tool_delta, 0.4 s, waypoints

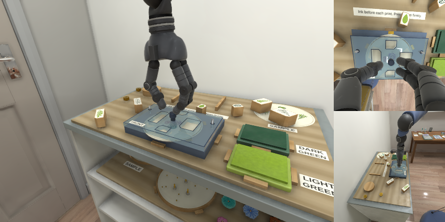R 0 177 422, 6 100 -3, 83 -7 -55, 33, tips 0 -28 177, 15 27 178, -15 29 178. Camera 276, -2 43 90, 100 5 0

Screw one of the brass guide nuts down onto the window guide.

R555353493504500473501t500499500i500500500m500499500
